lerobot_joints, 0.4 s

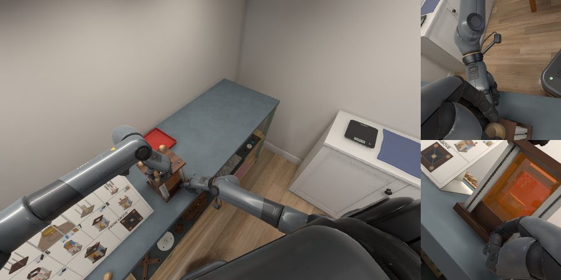R joints 2 25 -39 85 59 -19 -43, 486 -74 4, 23 26 -94, 63 69 34, 0, tips 35 77 94, 30 110 121, 6 40 65, -13 37 60. L joints 46 40 -60 102 71 -75 -42, 494 54 200, 9 30 -95, 23 92 31, 17, tips 17 -31 123, 25 -64 124, 6 -65 124, -13 -41 60. Torso joints 897. Base. Camera 121 -27 798, 61 -23 -76, -35 -94 0
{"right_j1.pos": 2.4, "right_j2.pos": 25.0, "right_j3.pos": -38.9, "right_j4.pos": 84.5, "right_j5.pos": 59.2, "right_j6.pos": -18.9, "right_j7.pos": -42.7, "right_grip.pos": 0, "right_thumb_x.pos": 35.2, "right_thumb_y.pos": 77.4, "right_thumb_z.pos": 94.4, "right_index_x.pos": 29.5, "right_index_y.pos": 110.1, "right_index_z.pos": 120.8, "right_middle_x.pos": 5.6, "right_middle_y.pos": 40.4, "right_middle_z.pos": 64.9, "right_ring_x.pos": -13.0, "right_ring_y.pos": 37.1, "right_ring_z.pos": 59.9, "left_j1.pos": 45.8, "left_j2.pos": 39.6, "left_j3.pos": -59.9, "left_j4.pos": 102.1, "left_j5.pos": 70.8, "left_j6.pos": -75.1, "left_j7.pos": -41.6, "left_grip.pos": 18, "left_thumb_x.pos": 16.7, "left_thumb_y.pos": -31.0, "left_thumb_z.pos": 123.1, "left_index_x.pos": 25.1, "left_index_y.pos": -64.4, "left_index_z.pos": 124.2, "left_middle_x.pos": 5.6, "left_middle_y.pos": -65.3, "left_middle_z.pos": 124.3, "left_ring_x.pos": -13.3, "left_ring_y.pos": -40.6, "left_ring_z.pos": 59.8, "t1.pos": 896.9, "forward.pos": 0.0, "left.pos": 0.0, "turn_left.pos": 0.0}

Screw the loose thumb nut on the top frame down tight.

{"right_j1.pos": 2.6, "right_j2.pos": 23.8, "right_j3.pos": -38.5, "right_j4.pos": 83.0, "right_j5.pos": 56.4, "right_j6.pos": -20.2, "right_j7.pos": -41.2, "right_grip.pos": 0, "right_thumb_x.pos": 35.2, "right_thumb_y.pos": 77.3, "right_thumb_z.pos": 94.4, "right_index_x.pos": 28.5, "right_index_y.pos": 99.1, "right_index_z.pos": 123.8, "right_middle_x.pos": 5.6, "right_middle_y.pos": 40.4, "right_middle_z.pos": 64.8, "right_ring_x.pos": -12.7, "right_ring_y.pos": 37.1, "right_ring_z.pos": 59.8, "left_j1.pos": 54.3, "left_j2.pos": 35.5, "left_j3.pos": -65.5, "left_j4.pos": 94.6, "left_j5.pos": 82.7, "left_j6.pos": -87.6, "left_j7.pos": -93.0, "left_grip.pos": 2, "left_thumb_x.pos": 17.2, "left_thumb_y.pos": -39.7, "left_thumb_z.pos": 120.7, "left_index_x.pos": 25.1, "left_index_y.pos": -61.3, "left_index_z.pos": 123.4, "left_middle_x.pos": 5.6, "left_middle_y.pos": -60.6, "left_middle_z.pos": 122.5, "left_ring_x.pos": -13.3, "left_ring_y.pos": -41.6, "left_ring_z.pos": 56.9, "t1.pos": 896.4, "forward.pos": 0.0, "left.pos": 0.0, "turn_left.pos": 0.0}
